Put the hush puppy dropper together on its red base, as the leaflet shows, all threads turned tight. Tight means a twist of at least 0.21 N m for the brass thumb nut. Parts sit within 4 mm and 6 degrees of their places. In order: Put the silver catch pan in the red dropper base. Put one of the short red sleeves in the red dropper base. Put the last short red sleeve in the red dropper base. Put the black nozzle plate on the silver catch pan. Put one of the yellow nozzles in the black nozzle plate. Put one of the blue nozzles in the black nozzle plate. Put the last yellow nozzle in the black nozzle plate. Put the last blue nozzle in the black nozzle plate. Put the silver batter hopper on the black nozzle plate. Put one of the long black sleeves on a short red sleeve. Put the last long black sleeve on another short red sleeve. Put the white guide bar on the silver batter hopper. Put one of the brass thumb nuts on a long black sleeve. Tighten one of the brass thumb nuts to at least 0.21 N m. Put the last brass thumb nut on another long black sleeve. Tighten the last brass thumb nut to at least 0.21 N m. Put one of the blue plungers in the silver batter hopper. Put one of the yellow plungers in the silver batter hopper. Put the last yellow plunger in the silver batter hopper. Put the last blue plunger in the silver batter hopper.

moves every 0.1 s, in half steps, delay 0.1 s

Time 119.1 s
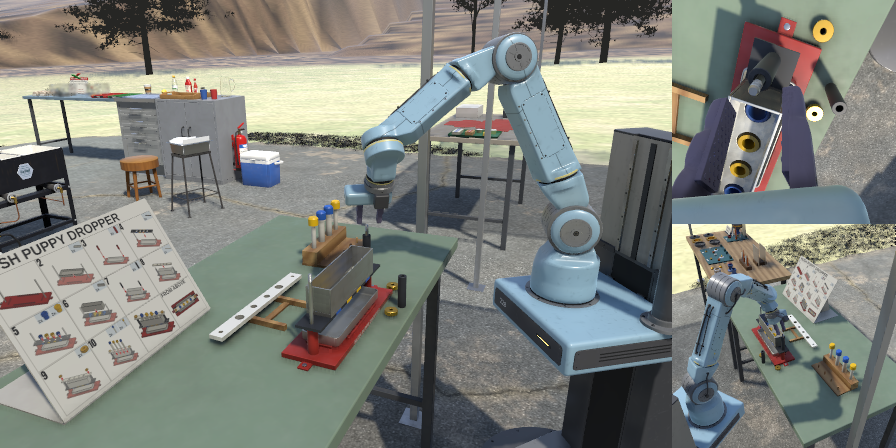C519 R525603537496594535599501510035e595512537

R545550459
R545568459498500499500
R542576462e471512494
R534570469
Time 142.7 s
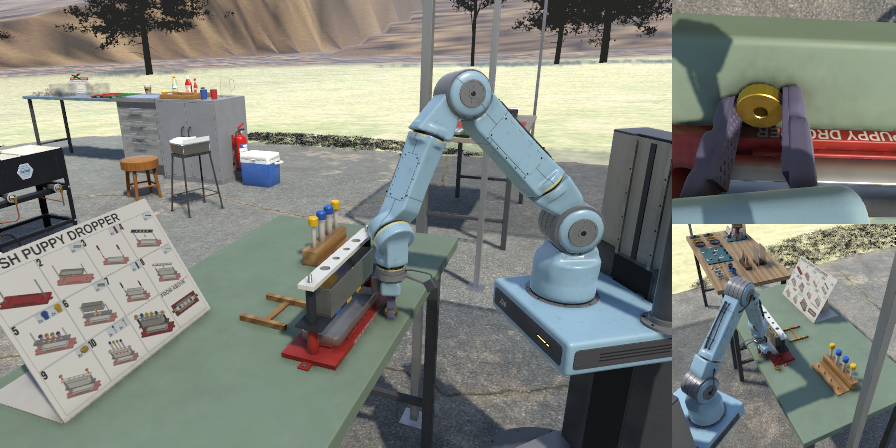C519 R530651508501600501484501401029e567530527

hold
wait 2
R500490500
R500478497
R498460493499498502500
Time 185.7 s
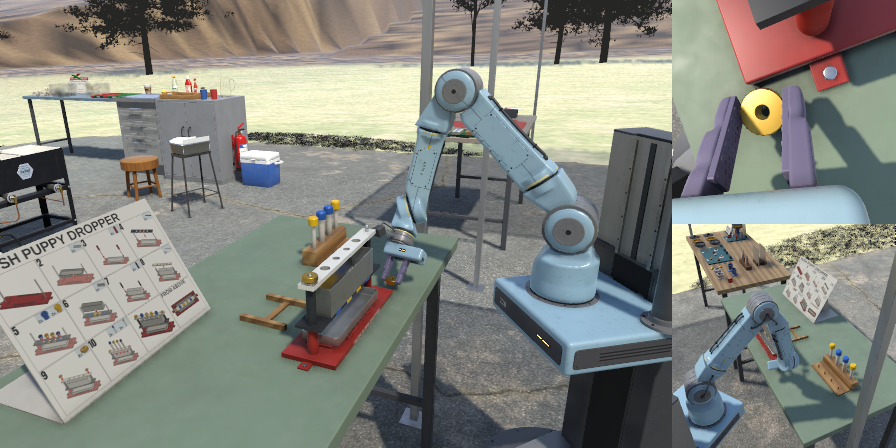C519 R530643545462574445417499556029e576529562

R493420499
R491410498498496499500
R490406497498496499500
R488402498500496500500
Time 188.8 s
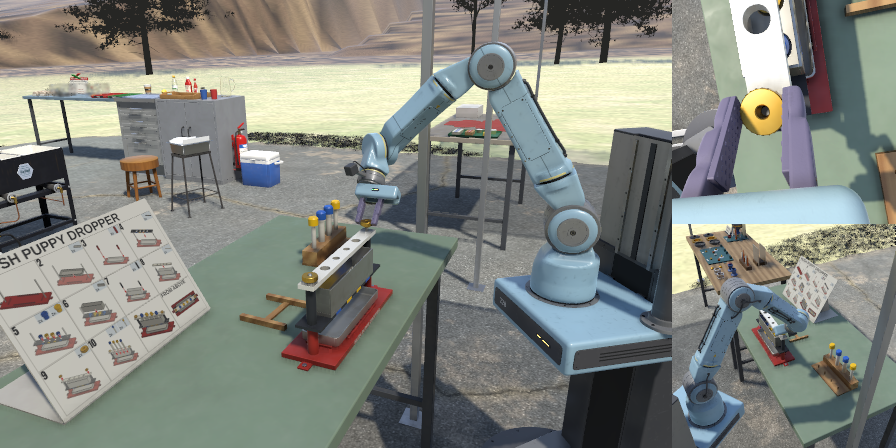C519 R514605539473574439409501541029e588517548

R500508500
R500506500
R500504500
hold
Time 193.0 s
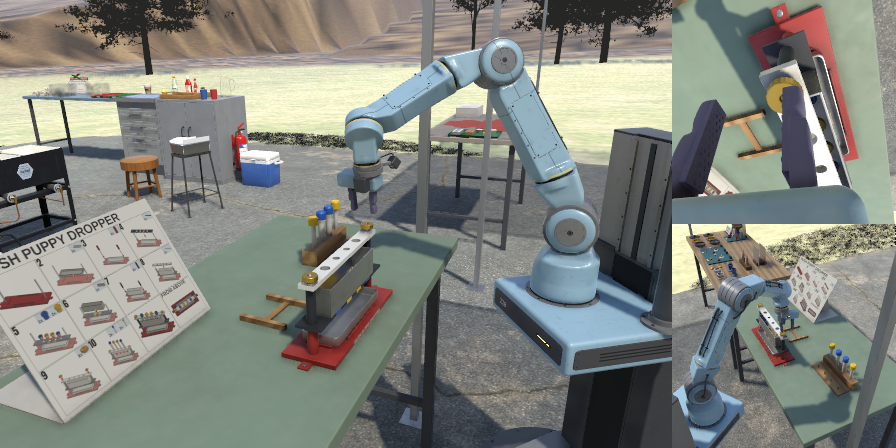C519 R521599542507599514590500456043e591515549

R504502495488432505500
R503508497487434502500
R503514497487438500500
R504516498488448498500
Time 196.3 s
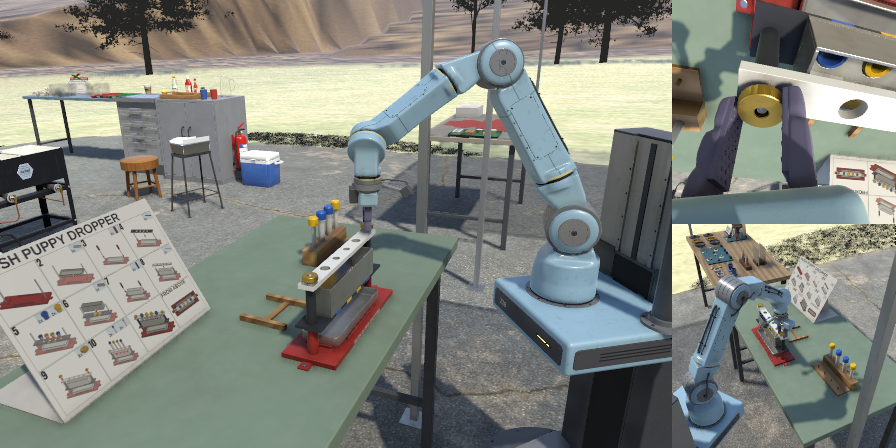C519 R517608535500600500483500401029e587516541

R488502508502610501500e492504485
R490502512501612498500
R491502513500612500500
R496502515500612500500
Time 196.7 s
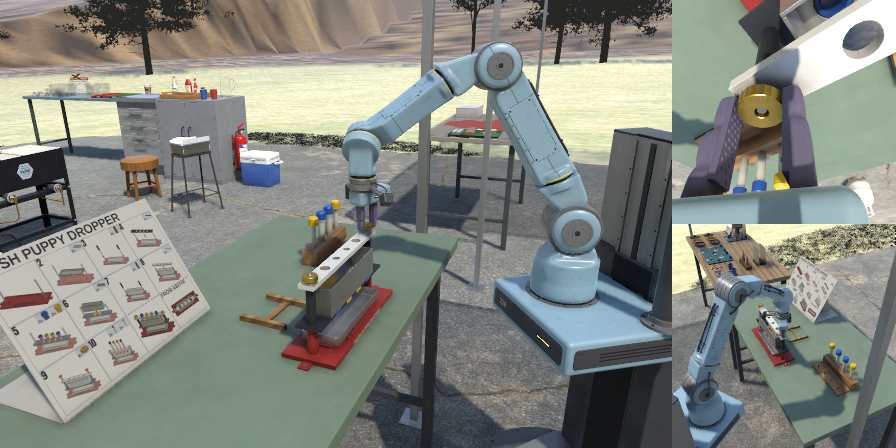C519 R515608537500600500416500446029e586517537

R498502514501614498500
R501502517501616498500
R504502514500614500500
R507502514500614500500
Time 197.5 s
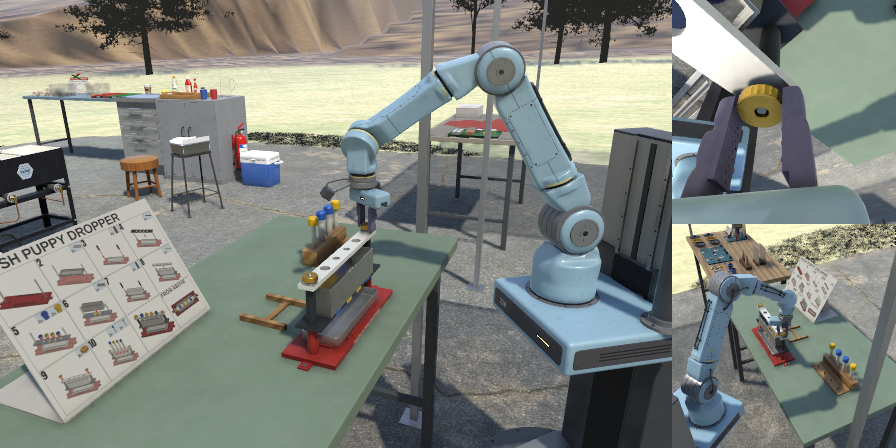C519 R516608542500600500460500592029e586517528

R513500500500590500500
R510500498500572500500
R504500498500538500500
R501500498
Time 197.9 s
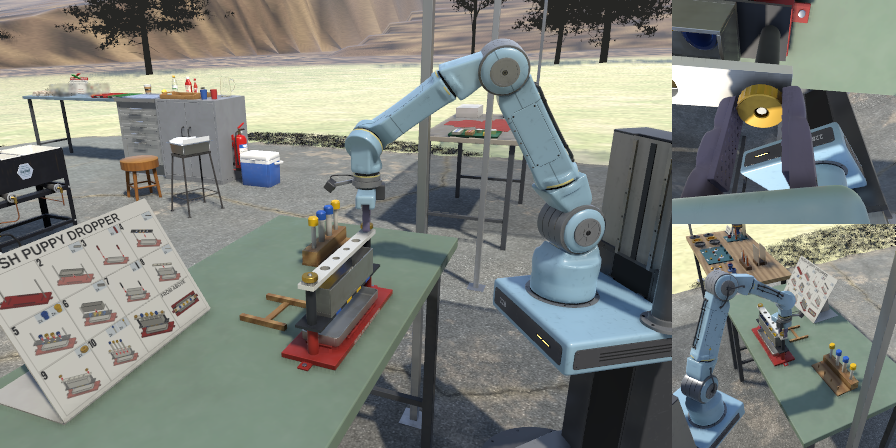C519 R518608543500600500519500598029e586516524

hold
R501500498500500500500
hold
R500500500500500500514
R503498505
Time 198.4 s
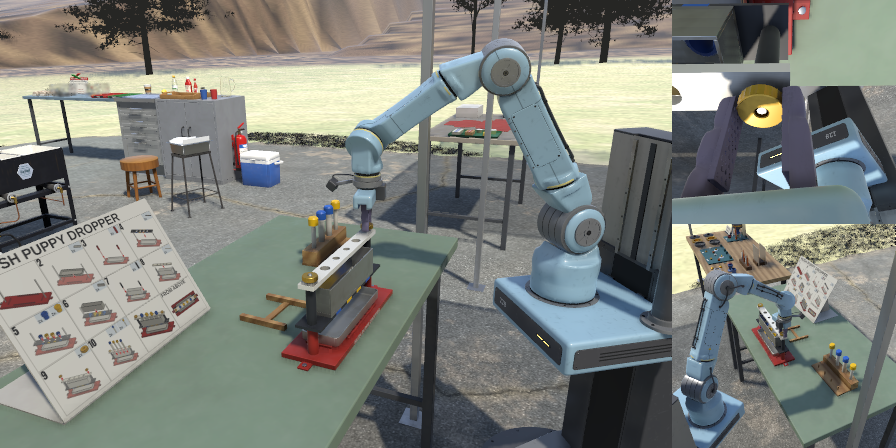C519 R518608543500600500521500598029e586516524

R502496513500492500500
R497498510500466500500
R489500504500438500500
R484500497500412500500
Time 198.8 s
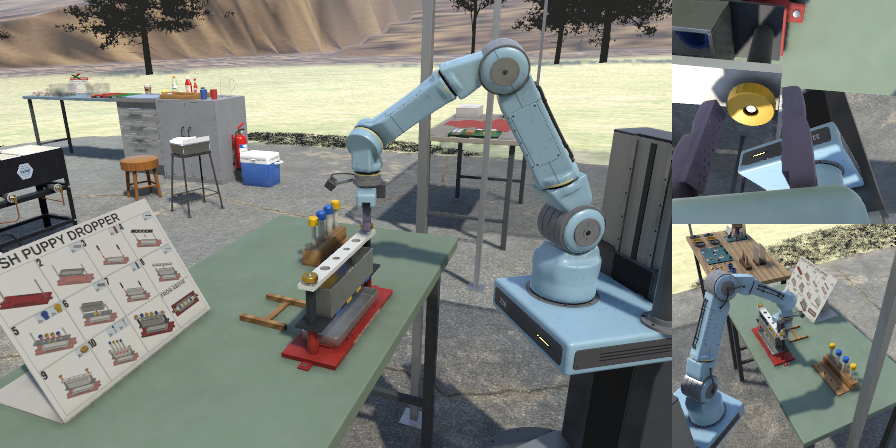C519 R518608544500600500496500600043e586516526

R481500494500396500500
R481500492500390500500
R483500489500388500500
R488500487500388500500
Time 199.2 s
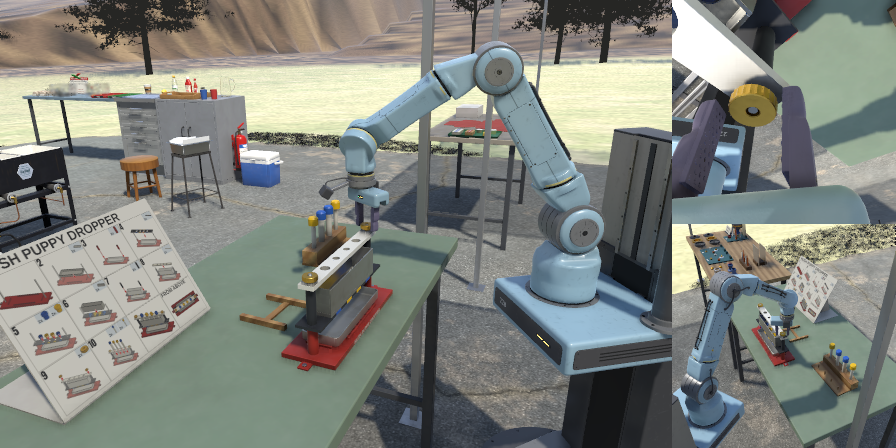C519 R514607542500600500425500566043e584517531

R491500482500384500500
R494500479500386500500e499502526
R500500479500384500500
R504500480500386500500
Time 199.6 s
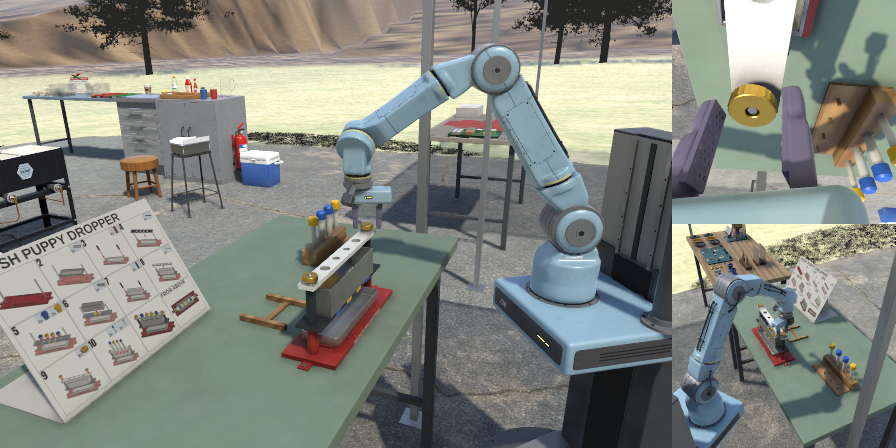C519 R513608538500600500401500484043e584518536

R507500480500386500500
R511500483500386500500
R516500487500390500500
R519500490500390500500
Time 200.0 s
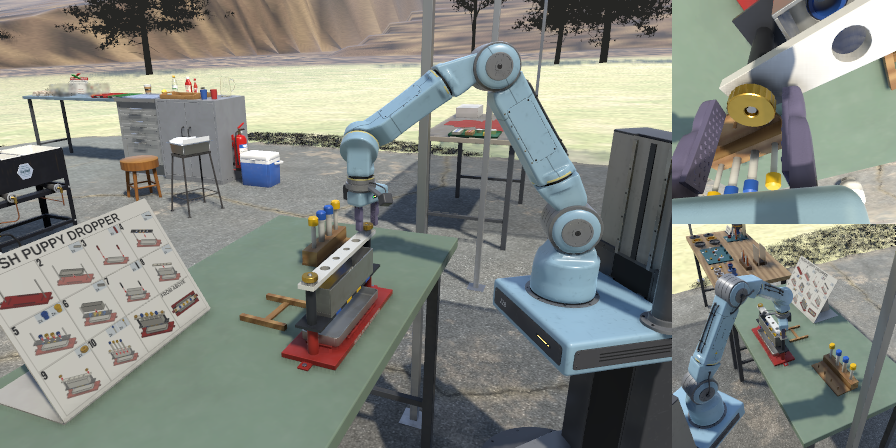C519 R515607535500600500448500415043e586517539

R518500494500390500500
R520500498501390498500
R519500503500392500500
R519500506500394500500e514498530
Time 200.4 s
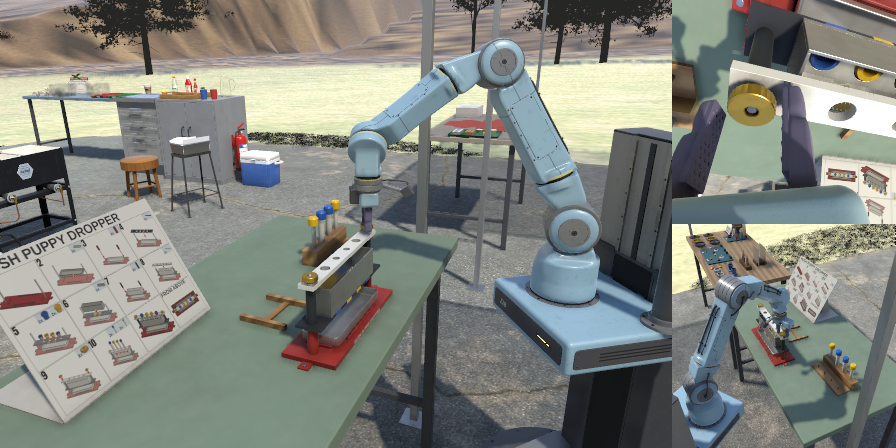C519 R519608534500600500527500404043e589516543

R518500510500394500500
R515500513500394500500
R510500513500398500500
R507500516500398500500
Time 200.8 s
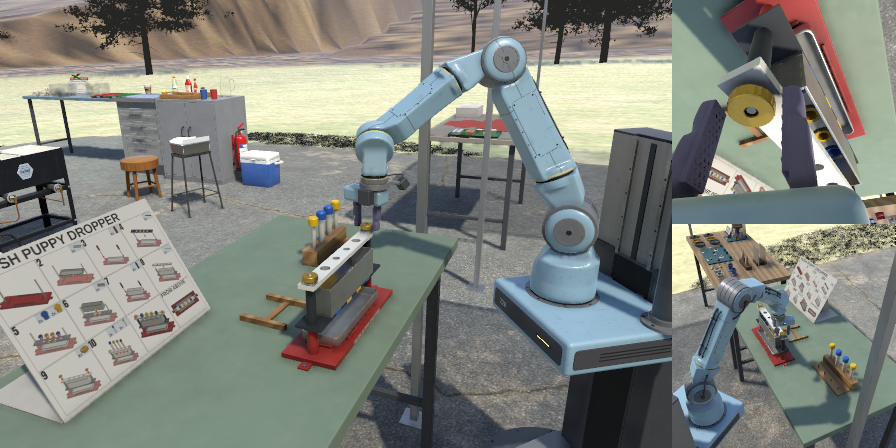C519 R522607536500600501588501452043e592515550

R506500518498398499500
R503500518498400499500
R497500519500400500500
R493500518500396500500
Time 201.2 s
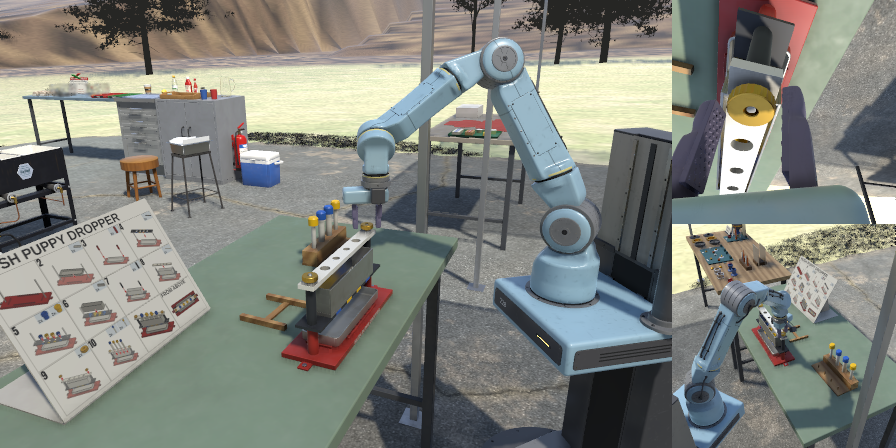C519 R523607540500600500597500526043e592517556

R490500518500392500500e494516545
R488500514500394500500
R487500512499402502500
R486502507498412499500
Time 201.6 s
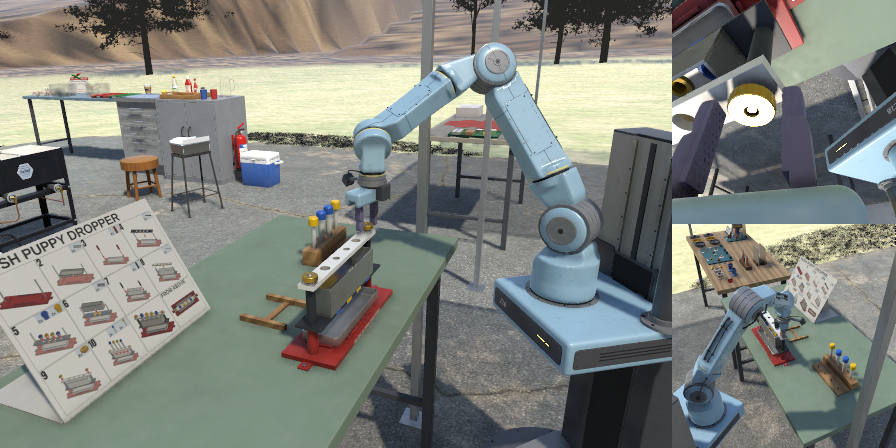C519 R520607544499600500549500587043e591520565

R488502505500434500500
R493500502500468500500
hold
hold
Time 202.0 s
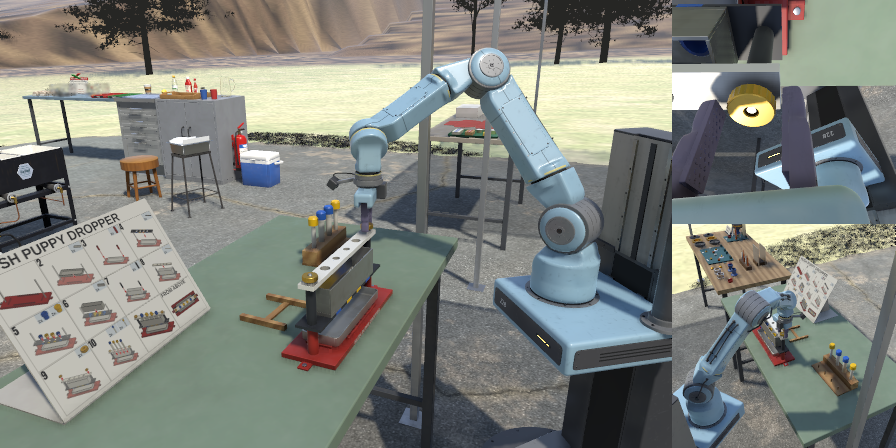C519 R519607544500600500521500598043e589522568

R498502493500502500477
R499504486500506500500
R502504488500528500500
R505500494500556500500
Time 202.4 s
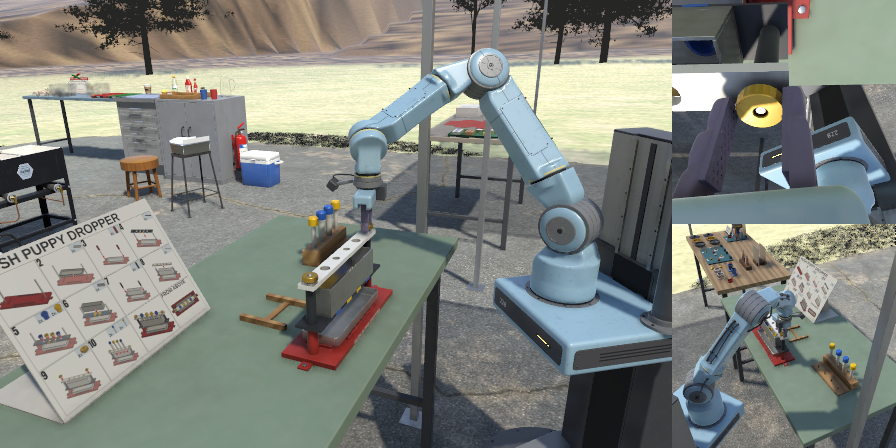C519 R519608543500600500529500596029e589522566

R508500494500582500500
R508500491500596500500
R506500490500602500500
R505500488500604500500
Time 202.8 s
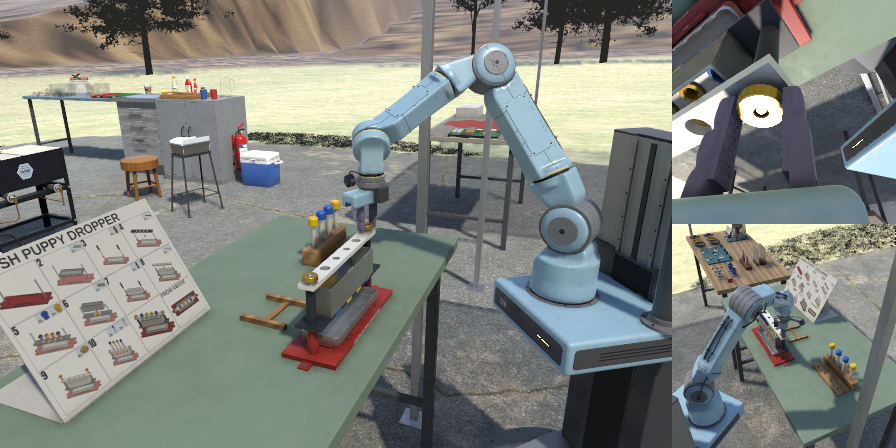C519 R521608541500600500583500556029e590519560

R503500487500606500500
R500500487500606500500e501492472
R498502487500604500500e496494473
R495502488500604500500e495496472
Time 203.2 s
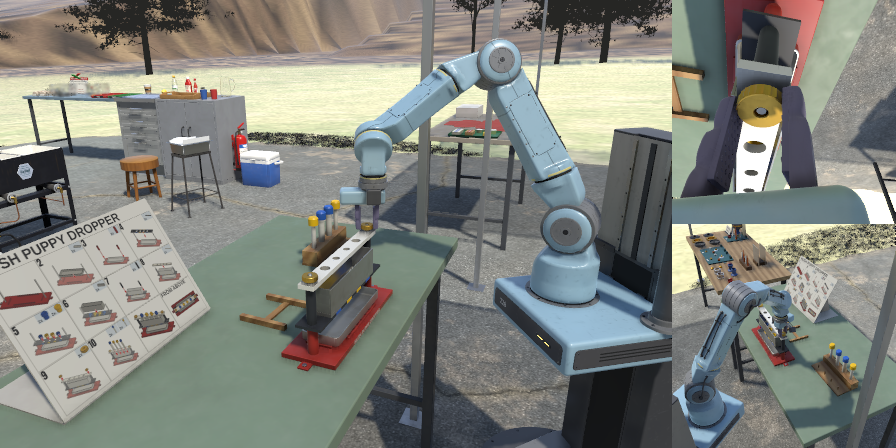C519 R521608538500600500598500480029e591516553

R492502488501606498500e493498471
R491502489500604500500e492500472
R488502492500604500500e492500475
R488502495500602500500e489500475
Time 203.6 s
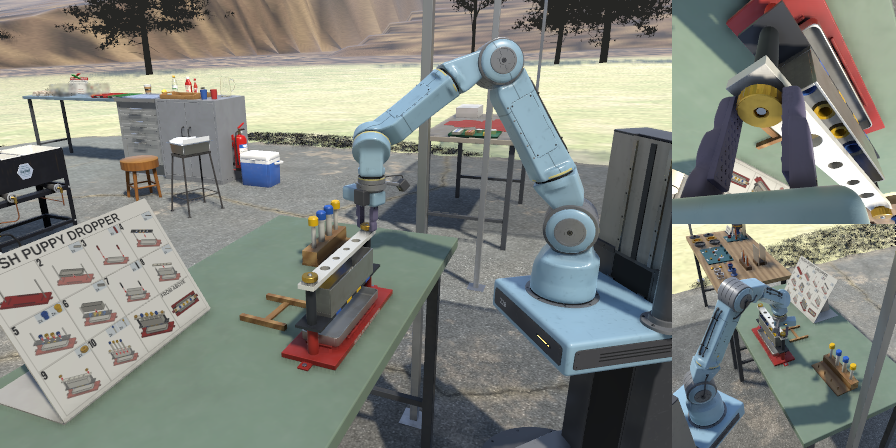C519 R520608536500600500554500416029e589516547

R487502497500604500500e488502477
R487502500500606500500e488504480
R486502501500610500500
R488502505500610500500
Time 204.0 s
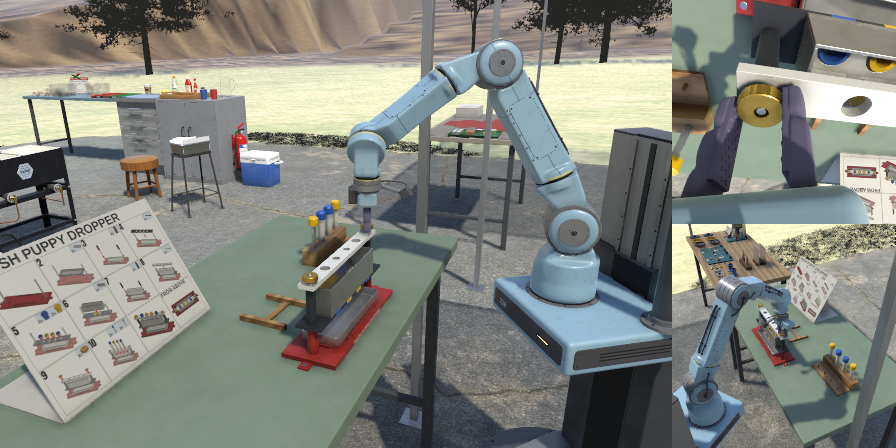C519 R517608536500600500476500403029e587516542

R488502508500610500500
R489502509500608500500
R492502512501608498500
R495502512500610500500
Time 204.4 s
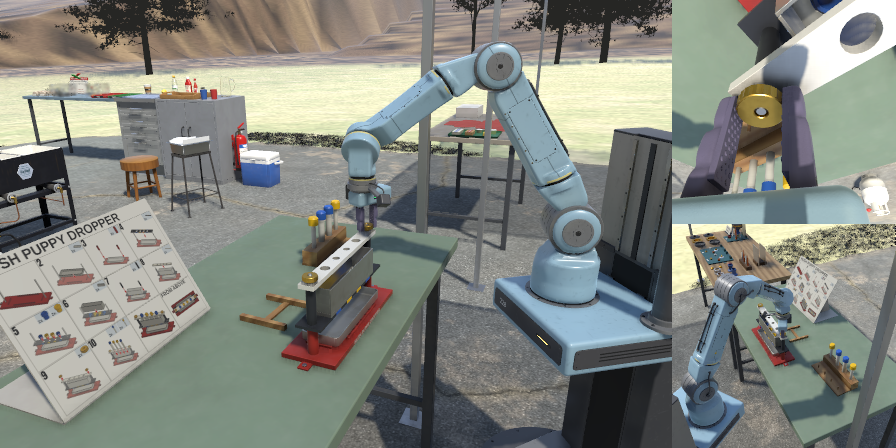C519 R515608537500600500412500452029e585517537

R497502513500610500500
R501502514500610500500
R504502514500610500500
R507502511500608500500e500500487
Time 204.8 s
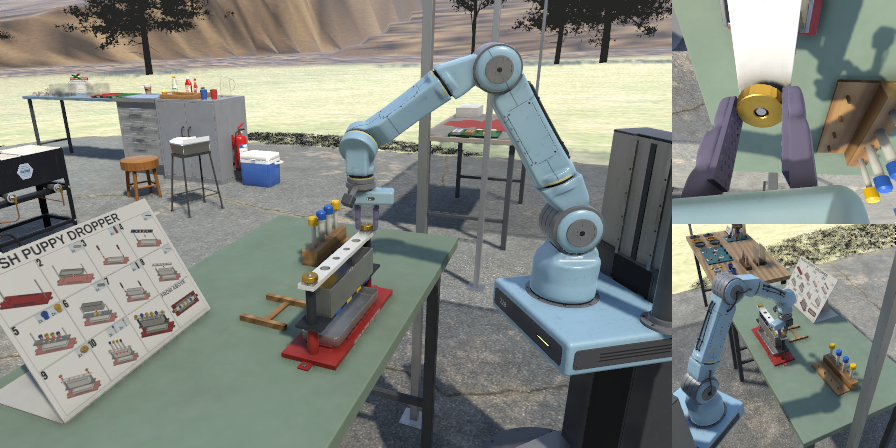C519 R514608540500600500405500532029e585517532

R508502509500602500500
R508502506500584500500
R506502502500558500500
R504500501500530500500
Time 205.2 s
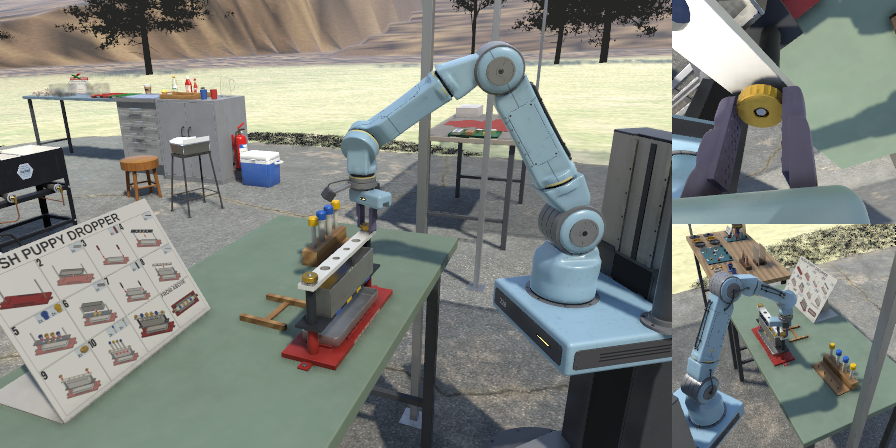C519 R516608542500600500443500582029e585517529

hold
hold
R496498505500498500514
R492498509500494500500
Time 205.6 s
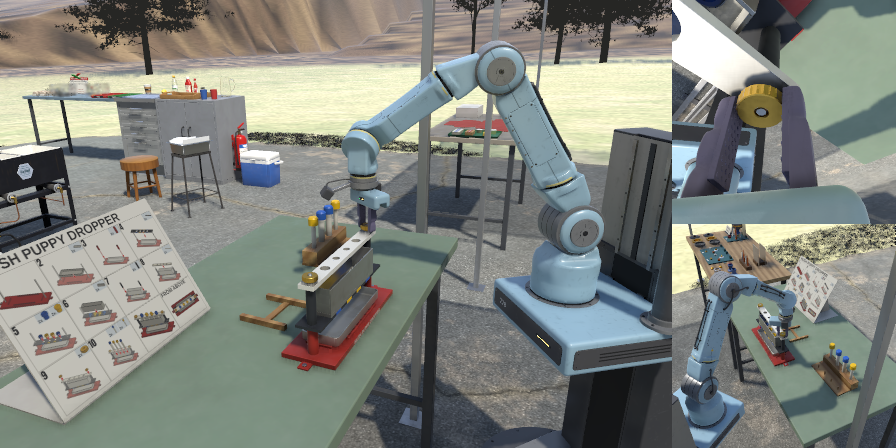C519 R516608542500600500446500584030e585517529

R489498507500470500500
R490498497500442500500
R489500488500416500500
R492500485500400500500
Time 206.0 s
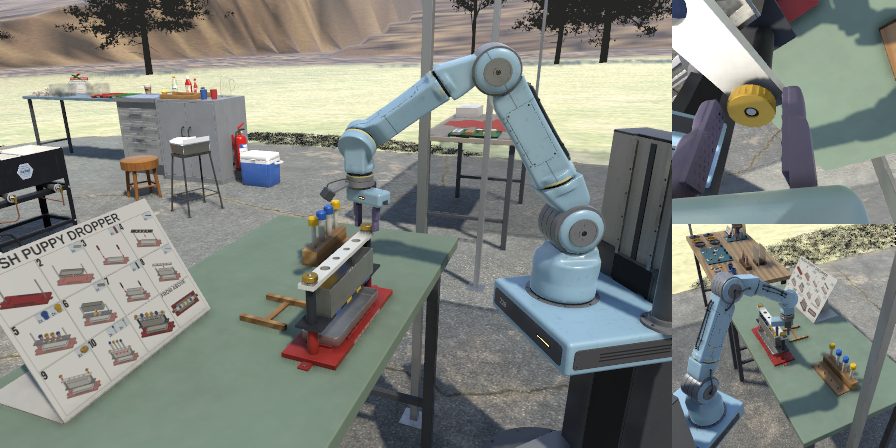C519 R513608542500600500417500556043e584518532

R494500482500392500500
R496500480500392500500
R500500479500392500500
R506500481500392500500
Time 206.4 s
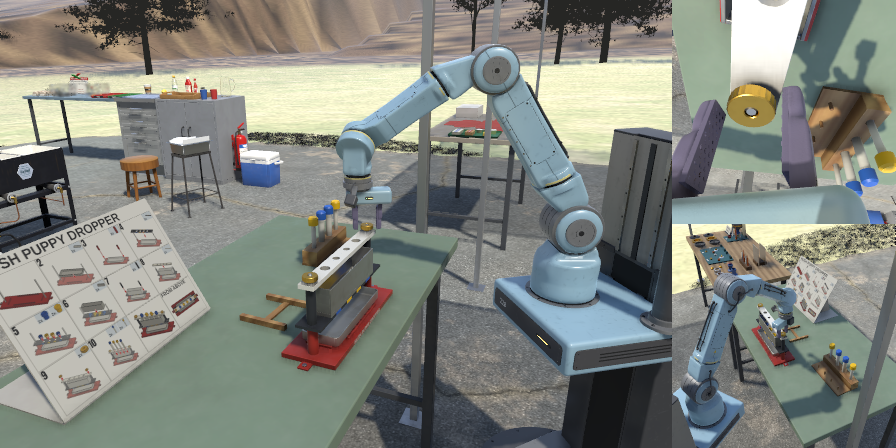C519 R513608538500600500402500478043e584518535

R510500482500390500500
R512500486500392500500e508496525
R515500489500392500500
R518500491500392500500
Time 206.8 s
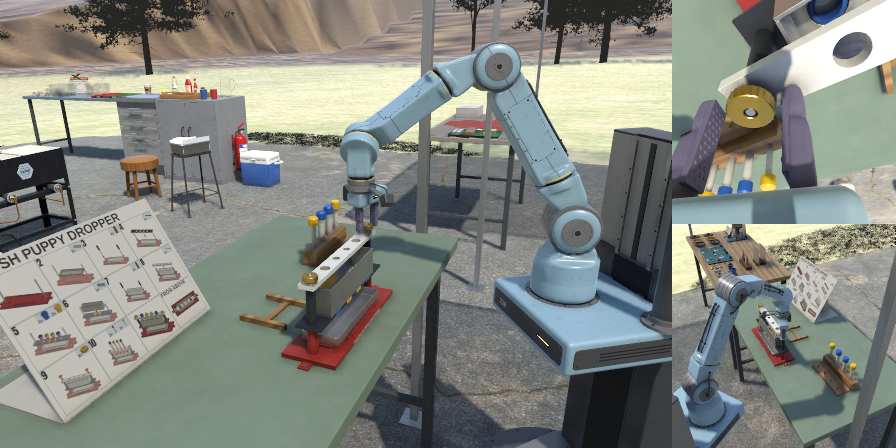C519 R515608535500600500450500413043e586517540

R519500493500390500500
R520500498500392500500
R519500503500394500500
R519500506500394500500
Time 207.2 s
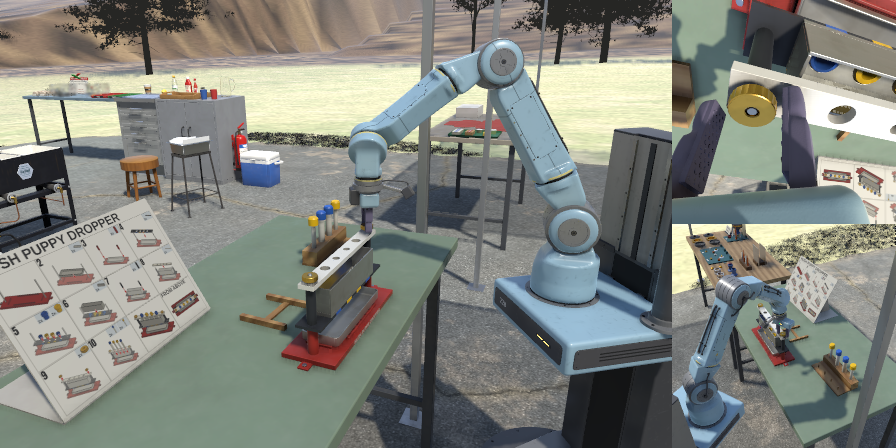C519 R519608534500600500530500405043e589516544

R515500510500396500500
R514500514500396500500
R511500515500398500500e508502533
R508500515500396500500
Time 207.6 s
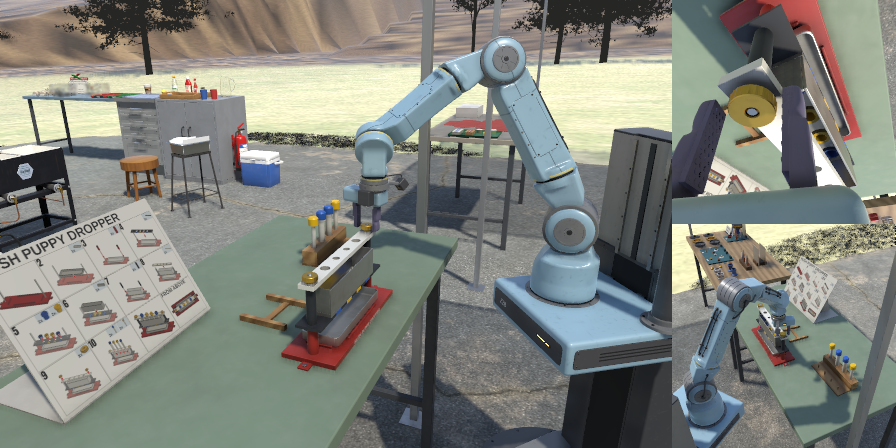C519 R523608537500600500589500455043e591515550

R504500520500396500500
R500500518500396500500
R497500519498398499500
R493500518498398499500
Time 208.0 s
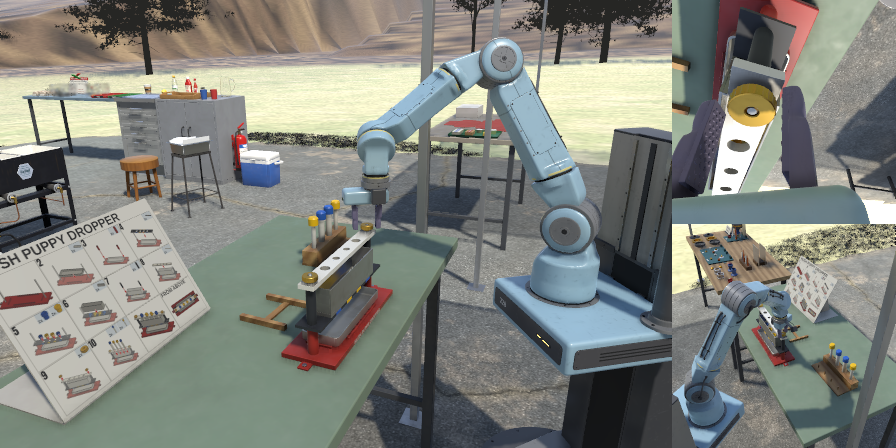C519 R523608541500600500595500531043e592517557

R491500516500396500500
R488500514500396500500
R485500511500404500500
R485502508500416500500e489520535
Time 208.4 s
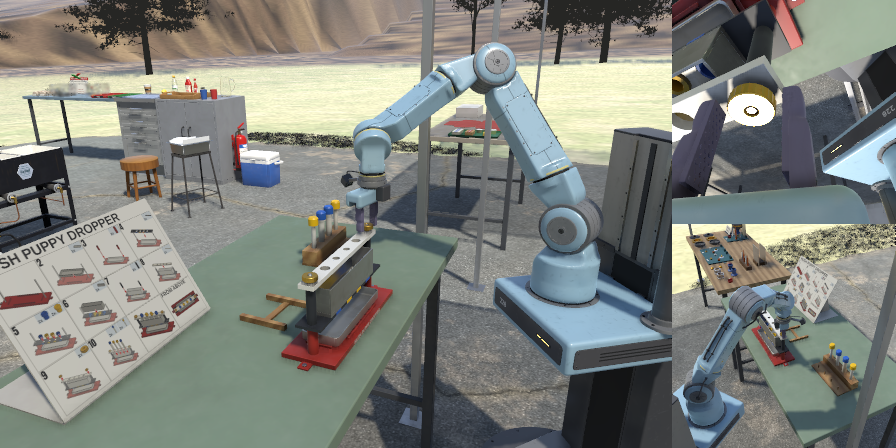C519 R520608544500600500547500588043e590520564

R489500504500440500500
R496500502500474500500
hold
R501500498
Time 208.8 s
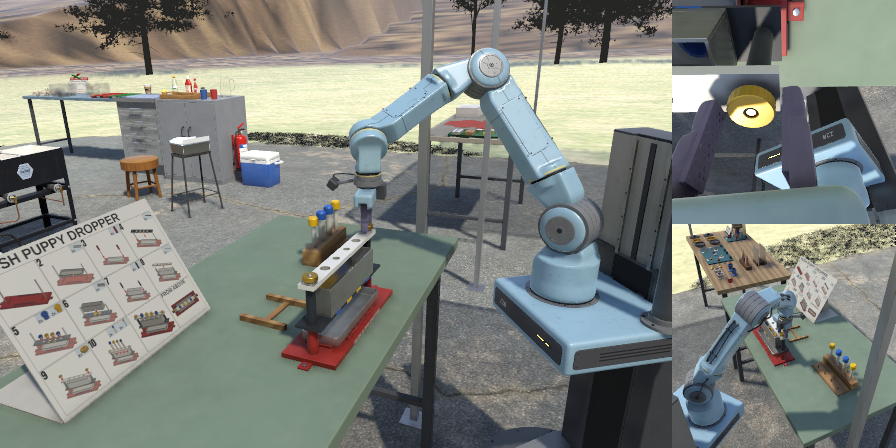C519 R519608544500600500521500598043e589522568

R498500499498500499500
hold
R500500500500500500500
R500500497500500500477
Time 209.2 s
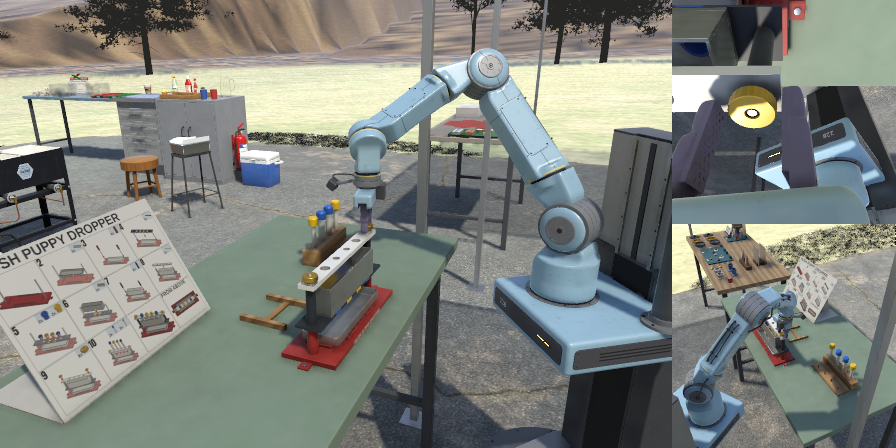C519 R519608544500600500521500598043e589522568

R498502490
R499504489500514500500
R504502493502540501500
R507500495500566500500
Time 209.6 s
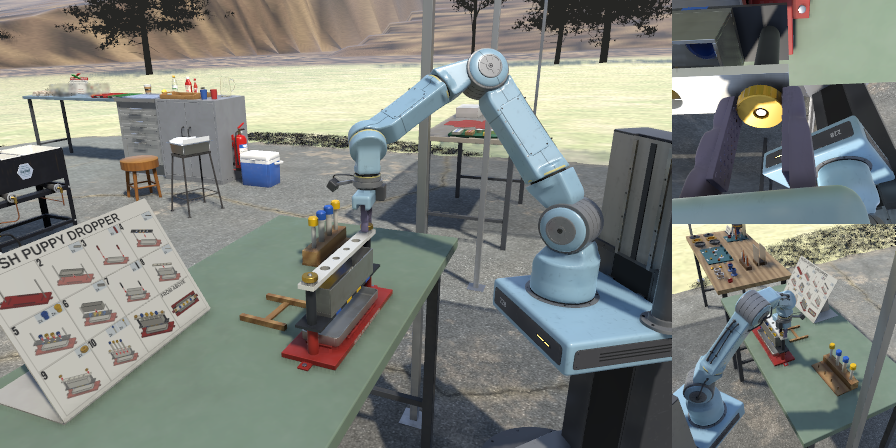C519 R519608543500600500534500594029e588522566

R509502492500590500500
R509502489500602500500
R508502488500602500500
R503502487500604500500
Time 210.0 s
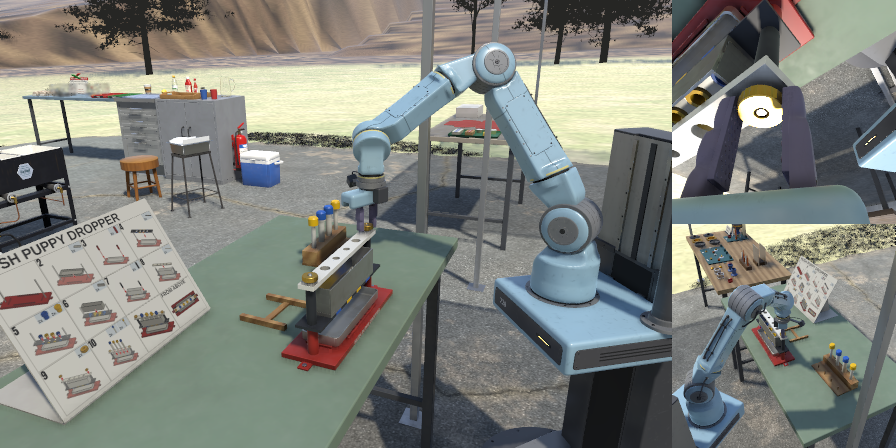C519 R521608541500600500583500556029e590519561

R502502486500604500500
R499502486500604500500
R496502486500606500500e495496475
R493502486500604500500
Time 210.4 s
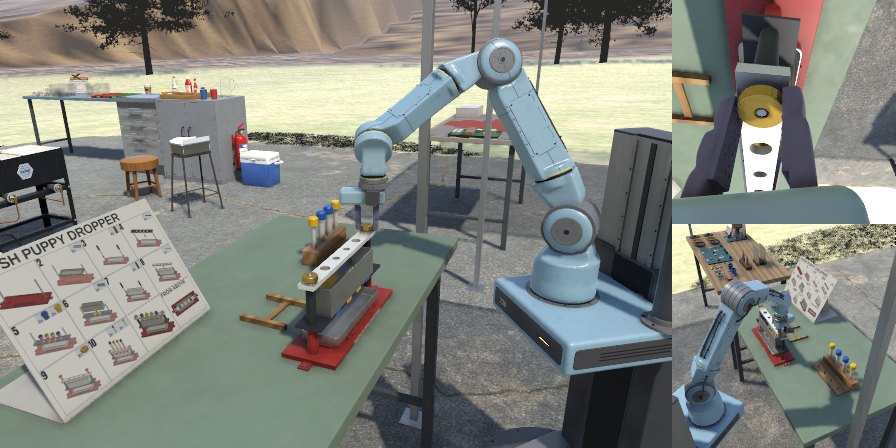C519 R521608538500600500596500471029e590516552

R491502489500602500500
R488502490500604500500
R487502491500606500500
R485502496500608500500
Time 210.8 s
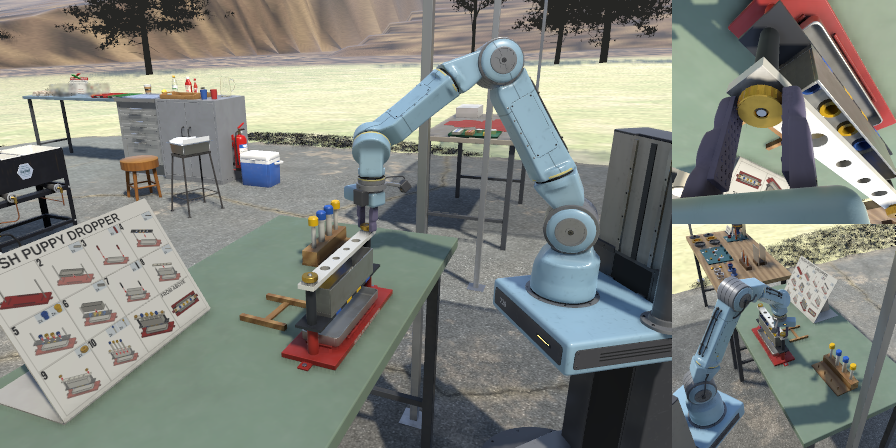C519 R520608536500600500547500412029e589516546

R484502497500610500500
R483502501500608500500
R483502504500608500500
R486502507500608500500
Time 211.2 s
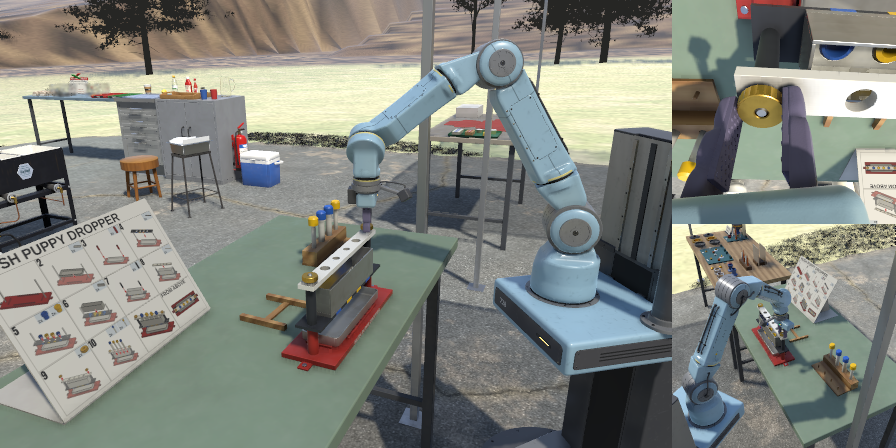C519 R517608536500600500466500406029e587516540

R487502510500610500500e490506487
R490502512500608500500
R491502513500608500500
R496502515500610500500
